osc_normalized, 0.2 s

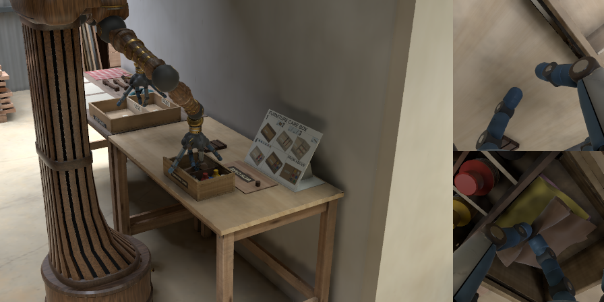R 380 -451 927, 0 0 -100, 0 100 0, 1, tips 0 -7 179, 136 0 166, 0 14 179, -137 0 165. L 439 266 1038, 0 0 -100, -1 100 0, 32, tips 0 26 179, 146 0 158, 0 -26 179, -146 0 158. Base. Camera -839 -2602 2045, 50 77 -39, 84 -54 1

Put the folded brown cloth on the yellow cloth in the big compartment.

[0.002, -0.015, -0.041, 0.000, 0.000, 0.000, 1.00, 0.000, 0.000, 0.000, 0.000, 0.000, 0.000, 0.000, 0.000, 0.000, -0.003, 0.000, -0.006, 0.000, 0.000, 0.000, 0.000, 0.000, 0.000, 0.67, 0.000, 0.000, 0.000, 0.000, 0.000, 0.000, 0.000, 0.000, 0.000, 0.000, 0.000, 0.000, 0.000, 0.000, 0.000]
